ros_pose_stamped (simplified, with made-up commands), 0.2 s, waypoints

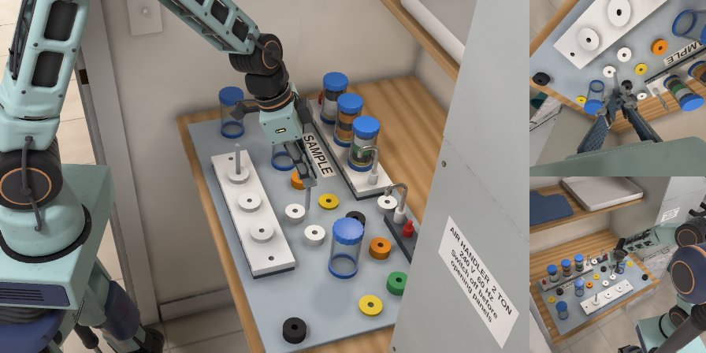R 467 194 172, 35 0 -94, 0 100 0, 9. Base. Camera 430 -692 989, -4 73 -68, 100 6 1
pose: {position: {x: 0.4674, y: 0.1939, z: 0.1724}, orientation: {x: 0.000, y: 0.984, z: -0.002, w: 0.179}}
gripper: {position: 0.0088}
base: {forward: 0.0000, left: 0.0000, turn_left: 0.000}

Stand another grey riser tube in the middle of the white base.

pose: {position: {x: 0.4162, y: 0.2131, z: 0.1728}, orientation: {x: 0.000, y: 0.985, z: -0.002, w: 0.175}}
gripper: {position: 0.0069}
base: {forward: 0.0001, left: -0.0002, turn_left: 0.000}
